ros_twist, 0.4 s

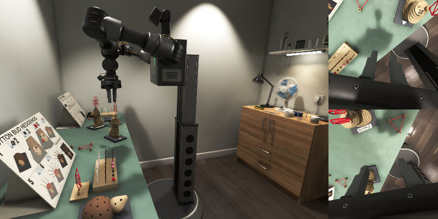R 440 -280 322, 0 0 -100, -77 -64 0, 59. L 401 120 305, 0 0 -100, -76 -65 0, 24. Base. Camera 297 1176 480, -20 -96 -22, -98 20 2

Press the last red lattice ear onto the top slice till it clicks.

right_twist: {linear: {x: 0.000, y: 0.000, z: 0.000}, angular: {x: 0.00, y: 0.00, z: 0.00}}
right_gripper: {position: 0.059}
left_twist: {linear: {x: 0.043, y: 0.241, z: -0.043}, angular: {x: -0.01, y: -0.01, z: 0.02}}
left_gripper: {position: 0.024}
cmd_vel: {linear: {x: 0.000, y: 0.000}, angular: {z: 0.000}}
